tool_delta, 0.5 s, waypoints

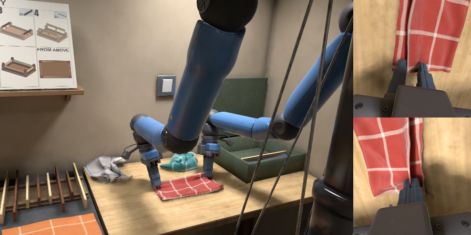R 152 521 1089, -2 95 -31, -38 28 88, 2. L -48 523 1004, 29 94 -18, 34 -28 -90, 23. Base. Camera 549, 1 26 97, 100 -5 0

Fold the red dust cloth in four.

R501502494500500500522 L501499493500500500501 B500500500
